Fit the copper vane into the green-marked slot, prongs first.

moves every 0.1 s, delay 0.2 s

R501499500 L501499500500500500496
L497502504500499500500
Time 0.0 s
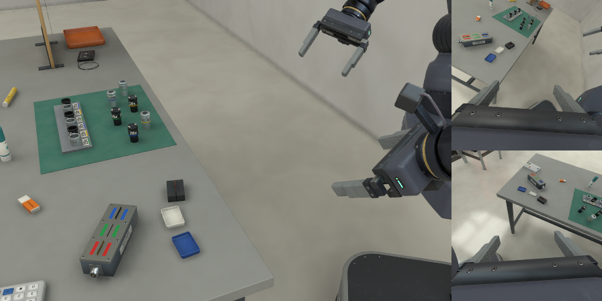C533 R558594495445567450424483562110e645502542 L553591385458560568571474566110e619503385

L490506510499497500491
R501500501 L482510516498495499500
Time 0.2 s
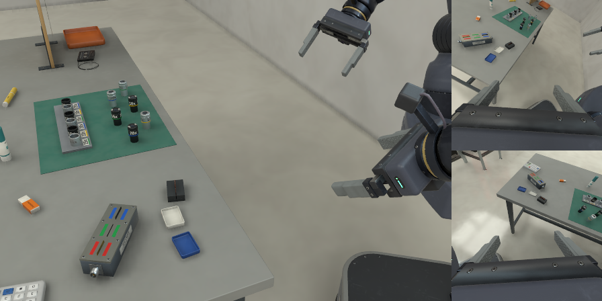C533 R558594495445567450424483562110e645502542 L552591386458560568570474566106e619503385

L476512521497493499496
L471514526497491499500
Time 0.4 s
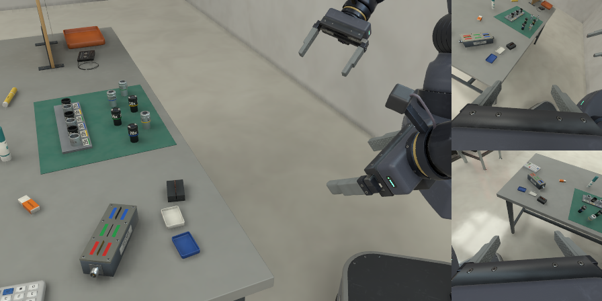C533 R558594495445567450424483562110e645502542 L548594389456561566568475569101e619503385

L468515529496490498495
L466515531495488498500
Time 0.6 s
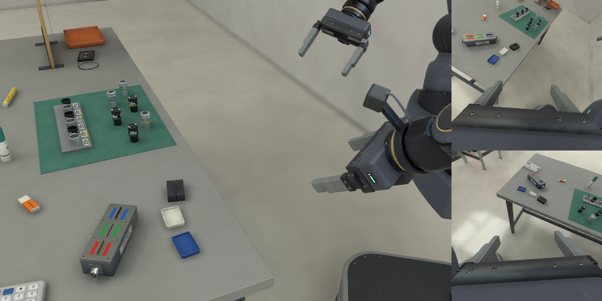C533 R558594495445567450424483562110e645502542 L542597395453563561563476574097e617504385

L464515532495487498496
L465514532495486498500
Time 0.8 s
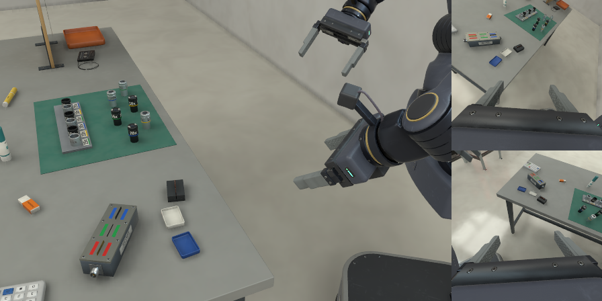C533 R558594495445567450424483562110e645502542 L534601402449566555556477579092e615504384

L466514531495486498496
L466514531495486498500
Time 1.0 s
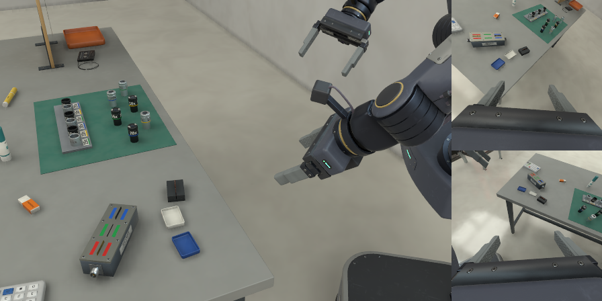C533 R558594495445567450424483562110e645502542 L526604408445569547547479586088e611505383

L464514532495486499495
L465514531495486499500
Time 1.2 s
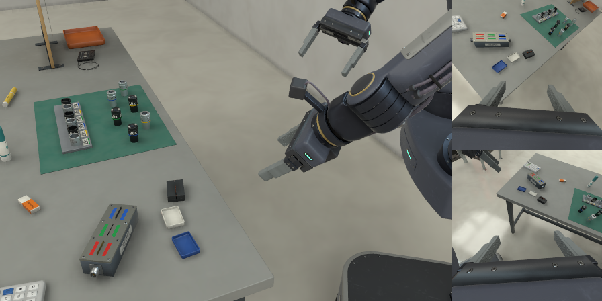C533 R558594495445567450424483562110e645502542 L518608415442572539538482591084e604507383

L465515531495485498496
L465515531494486498500e458505549
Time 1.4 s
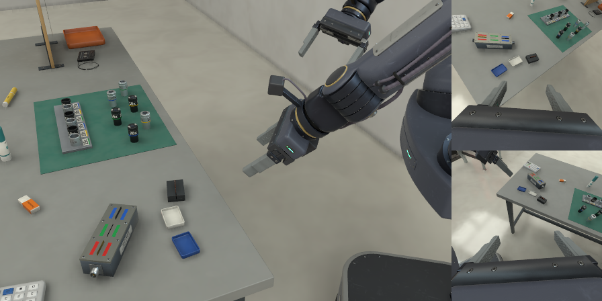C533 R558594495445567450424483562110e645502542 L510611422439574530528485595079e595510385

L465515531494486498495e461506561
L465514529495486499500e466512556
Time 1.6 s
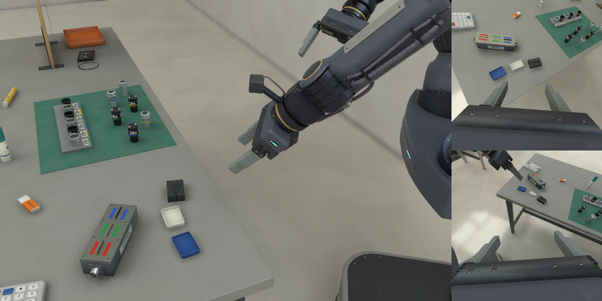C533 R558594495445567450424483562110e646502542 L503615429438576521518488598075e585511395

L466517527495487498496
R501499499 L467520527495488498500
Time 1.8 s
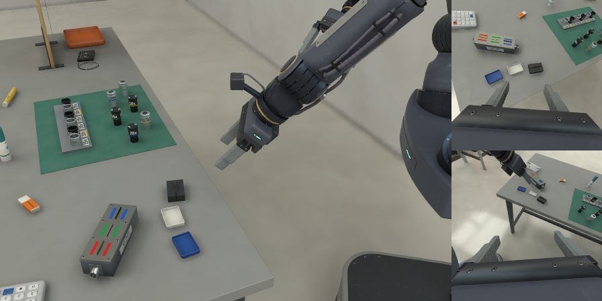C533 R558594495445567450424483562110e646502542 L495619435438577511507491599070e578514407

L468522525496489499500
L471523520497490499500
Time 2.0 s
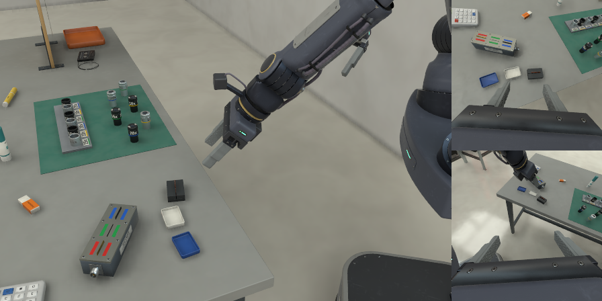C533 R558594495445567450424483562110e646502542 L488623441439579502498495600066e571519415

L476523515497492499500
L481521510498495500500
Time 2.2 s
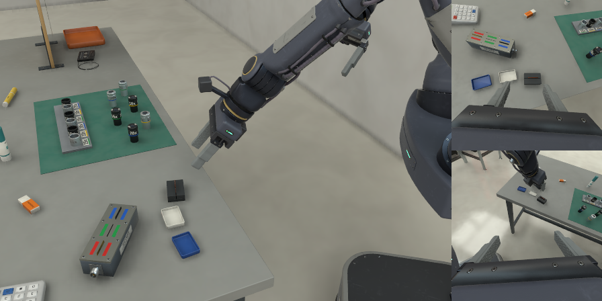C533 R558594495445567450424483562110e646502542 L481629446440580496490498599066e564526421

L485519507499497500500
L490515503
